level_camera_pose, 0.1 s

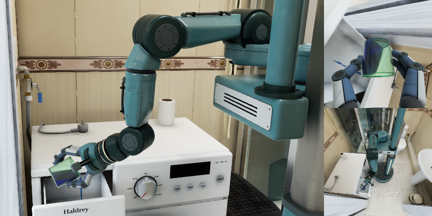R -225 399 854, -79 53 31, -48 -85 22, 50, tips 0 -34 122, 10 30 123, -10 30 123. Camera 421, 1 26 97, 100 -4 0
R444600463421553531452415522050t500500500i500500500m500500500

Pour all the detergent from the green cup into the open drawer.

R444600464419549532462414534035t500513498i500489498m500491498
